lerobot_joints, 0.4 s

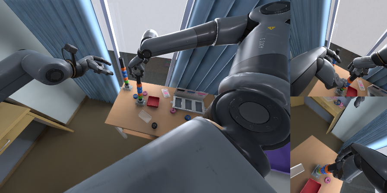R joints 87 83 -94 121 93 -46 5, 532 -202 333, -13 -16 -98, 64 74 -21, 23, tips 16 28 123, 25 67 124, 6 67 124, -14 43 56. L joints 62 62 -54 110 -102 41 -102, 522 -48 455, -12 -77 -63, -99 7 10, 33, tips 17 -12 124, 27 -80 125, 6 -44 75, -13 -40 67. Torso joints 783. Base. Head -27 56. Camera 113 -33 766, 50 -26 -83, -46 -89 0
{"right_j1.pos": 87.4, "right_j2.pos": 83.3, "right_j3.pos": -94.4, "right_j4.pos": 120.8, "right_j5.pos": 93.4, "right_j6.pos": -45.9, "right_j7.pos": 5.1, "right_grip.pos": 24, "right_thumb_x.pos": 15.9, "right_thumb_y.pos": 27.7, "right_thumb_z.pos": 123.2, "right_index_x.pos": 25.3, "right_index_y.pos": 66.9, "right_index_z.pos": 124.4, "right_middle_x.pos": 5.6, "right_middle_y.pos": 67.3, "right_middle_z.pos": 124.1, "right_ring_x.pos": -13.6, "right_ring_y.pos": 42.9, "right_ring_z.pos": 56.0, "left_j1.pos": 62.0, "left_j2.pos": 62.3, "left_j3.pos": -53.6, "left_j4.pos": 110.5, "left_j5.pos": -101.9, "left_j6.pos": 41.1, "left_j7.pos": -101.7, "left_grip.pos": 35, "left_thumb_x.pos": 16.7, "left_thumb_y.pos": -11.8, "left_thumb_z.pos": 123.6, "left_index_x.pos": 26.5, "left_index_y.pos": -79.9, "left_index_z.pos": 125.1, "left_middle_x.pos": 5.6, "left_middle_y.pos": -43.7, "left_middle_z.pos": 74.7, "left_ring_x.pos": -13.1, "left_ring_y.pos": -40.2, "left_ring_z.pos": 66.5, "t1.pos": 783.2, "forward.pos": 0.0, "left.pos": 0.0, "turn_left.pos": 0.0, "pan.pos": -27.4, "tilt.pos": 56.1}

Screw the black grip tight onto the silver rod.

{"right_j1.pos": 87.3, "right_j2.pos": 83.1, "right_j3.pos": -97.8, "right_j4.pos": 127.5, "right_j5.pos": 66.3, "right_j6.pos": -55.8, "right_j7.pos": 68.3, "right_grip.pos": 8, "right_thumb_x.pos": 20.0, "right_thumb_y.pos": 50.1, "right_thumb_z.pos": 115.8, "right_index_x.pos": 24.3, "right_index_y.pos": 55.5, "right_index_z.pos": 120.9, "right_middle_x.pos": 5.6, "right_middle_y.pos": 56.8, "right_middle_z.pos": 120.1, "right_ring_x.pos": -13.4, "right_ring_y.pos": 42.5, "right_ring_z.pos": 56.5, "left_j1.pos": 61.9, "left_j2.pos": 62.3, "left_j3.pos": -53.6, "left_j4.pos": 110.5, "left_j5.pos": -102.0, "left_j6.pos": 41.1, "left_j7.pos": -101.7, "left_grip.pos": 35, "left_thumb_x.pos": 17.4, "left_thumb_y.pos": -12.0, "left_thumb_z.pos": 123.6, "left_index_x.pos": 26.7, "left_index_y.pos": -80.1, "left_index_z.pos": 125.1, "left_middle_x.pos": 5.6, "left_middle_y.pos": -44.1, "left_middle_z.pos": 74.5, "left_ring_x.pos": -13.1, "left_ring_y.pos": -40.2, "left_ring_z.pos": 66.6, "t1.pos": 784.0, "forward.pos": 0.0, "left.pos": 0.0, "turn_left.pos": 0.0, "pan.pos": -27.3, "tilt.pos": 56.1}
